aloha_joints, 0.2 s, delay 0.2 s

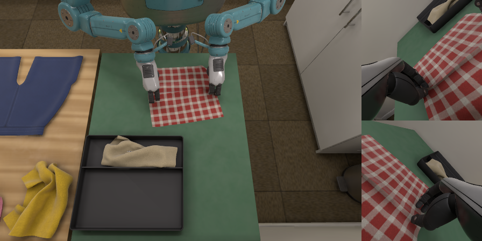R joints 17 23 -50 121 -8 -86 53, 395 -96 25, 1 0 -100, 100 1 1, 17, tips 15 31 125, 21 63 125, 3 64 126. L joints 13 25 -48 122 -11 -83 54, 387 112 15, 2 0 -100, -100 -1 -2, 0, tips 15 -47 121, 20 -58 125, 4 -55 123. Torso joints 289. Base. Camera 782 -47 699, -38 4 -93, 10 100 1
[0.228, 0.431, -0.840, 2.138, -0.185, -1.456, 0.941, 0.00, 0.015, -0.047, 0.121, 0.020, -0.058, 0.125, 0.004, -0.055, 0.123, 0.300, 0.399, -0.869, 2.119, -0.137, -1.501, 0.923, 0.18, 0.015, 0.031, 0.125, 0.021, 0.063, 0.125, 0.003, 0.064, 0.126, 0.289, 0.000, 0.000, 0.000]

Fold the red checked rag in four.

[0.228, 0.431, -0.840, 2.137, -0.184, -1.455, 0.941, 0.00, 0.018, -0.062, 0.113, 0.020, -0.041, 0.118, 0.004, -0.051, 0.121, 0.291, 0.399, -0.870, 2.080, -0.143, -1.459, 0.931, 0.46, 0.015, 0.017, 0.125, 0.021, 0.076, 0.125, 0.004, 0.077, 0.125, 0.289, 0.000, 0.000, 0.000]
